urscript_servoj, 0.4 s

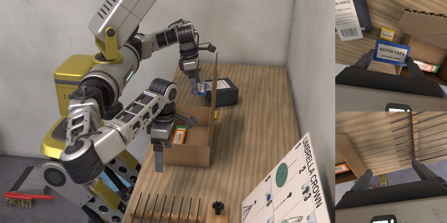R joints 94 74 -73 137 -73 104 -115, 285 -260 143, 0 0 -100, 0 -100 0, 110. L joints 87 61 -64 141 95 -105 84, 311 208 145, 21 2 -98, 9 -100 0, 88. Torso joints 231. Base. Camera 507 -1248 858, -18 85 -49, 98 20 -1
servoj([1.6488, 1.2973, -1.2735, 2.3878, -1.2795, 1.8074, -2.0133]) # right
rq_move(0) # right
servoj([1.5160, 1.0602, -1.1133, 2.4611, 1.6581, -1.8347, 1.4669]) # left
rq_move(52) # left
set_torso([0.231])
set_base([0.000, 0.000, 0.0000])

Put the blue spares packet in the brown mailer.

servoj([1.6539, 1.2971, -1.2739, 2.3857, -1.2748, 1.8091, -2.0140]) # right
servoj([1.6623, 0.6626, -1.3743, 2.4432, 1.5078, -1.7552, 1.8082]) # left
rq_move(67) # left
set_torso([0.230])
set_base([0.000, 0.000, 0.0002])
